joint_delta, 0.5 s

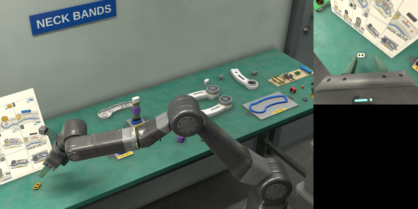R joints -64 53 46 -14 47 23, 495 670 878, 40 44 -81, 74 -67 0, 52. Torso joints 271. Base. Camera -733 936 1974, 71 -42 -57, -51 -86 0

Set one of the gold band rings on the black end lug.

R480553458439504604500 B500500500
